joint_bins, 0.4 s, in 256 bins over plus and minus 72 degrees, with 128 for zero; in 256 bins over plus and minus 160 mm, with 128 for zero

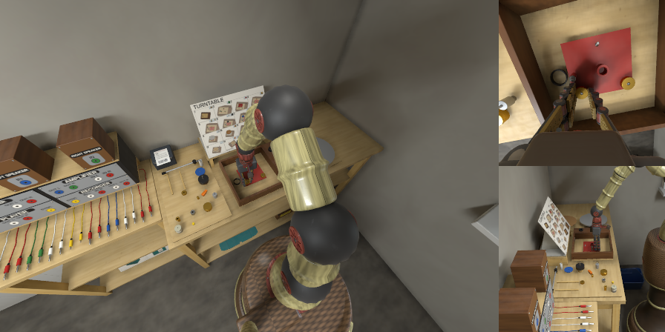R joints 5 13 38 98 -1 31 4, 526 -41 62, -1 -1 -100, -13 -99 1, 25. Torso joints 277. Base. Camera 45 161 899, 54 -24 -80, -41 -91 0

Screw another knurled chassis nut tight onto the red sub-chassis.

129 128 128 128 130 128 145 32 128 128 128 128
